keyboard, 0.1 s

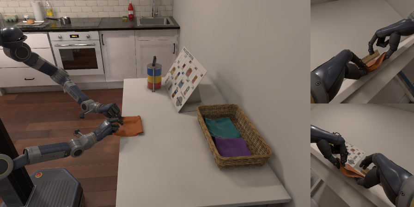R -192 732 870, 70 50 52, 40 -87 30, 35, tips 15 23 124, 23 73 125, 6 73 125, -10 40 65, -21 39 58. L -204 745 953, 75 52 -40, -47 85 24, 0, tips 16 -35 126, 26 -48 125, 9 -51 128, -10 -43 56, -22 -42 51. Base. Camera 1604, 0 55 83, 100 0 0

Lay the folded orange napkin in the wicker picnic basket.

R> d1 x4 thumb 0 2 0 index 0 -1 0 middle 0 -2 0
